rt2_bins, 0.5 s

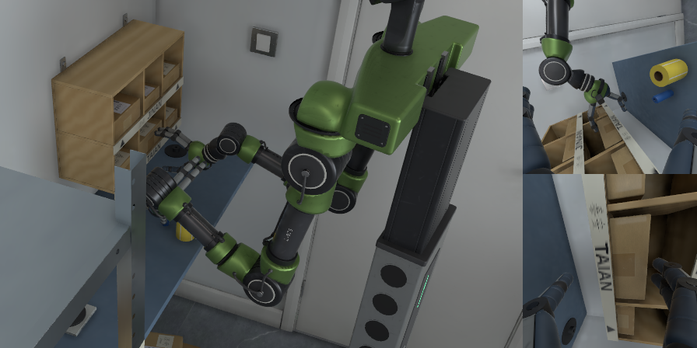R 673 -76 193, 97 20 -17, 16 4 99, 111, tips 0 -62 146, 12 67 146, -12 66 146. L 494 78 219, 10 -93 -35, 28 36 -89, 126, tips 0 103 127, 12 -102 129, -12 -103 128. Base. Camera -300 1294 1320, 35 -74 -57, -86 -49 11

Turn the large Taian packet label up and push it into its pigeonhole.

0 67 116 135 128 128 128 32 128 128 128 128 125 129 128 125 128 128 128 128 128 128 128 0 128 128 128 128 128 128 128 128 128 128 128 128
